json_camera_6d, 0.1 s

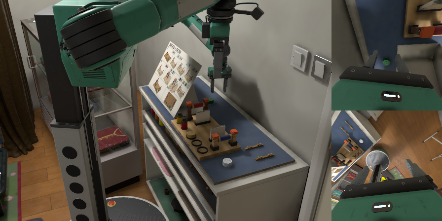R 140 -123 935, 2 87 49, -14 49 -86, 110. L 270 -105 1772, 2 88 48, -99 8 -11, 53. Base. Camera 911, -2 -87 -49
{"right": {"position": [0.140, -0.123, 0.935], "rotation": [0.990, 0.049, -0.134, -0.141, 0.486, -0.862], "gripper": 0.110}, "left": {"position": [0.270, -0.105, 1.772], "rotation": [0.131, 0.470, -0.873, -0.991, 0.079, -0.106], "gripper": 0.053}, "base": [0.000, 0.000, 0.000]}

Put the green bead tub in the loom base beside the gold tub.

{"right": {"position": [0.140, -0.123, 0.936], "rotation": [0.990, 0.048, -0.135, -0.141, 0.486, -0.863], "gripper": 0.110}, "left": {"position": [0.259, -0.109, 1.824], "rotation": [0.122, 0.478, -0.870, -0.992, 0.082, -0.094], "gripper": 0.053}, "base": [0.000, 0.000, 0.000]}
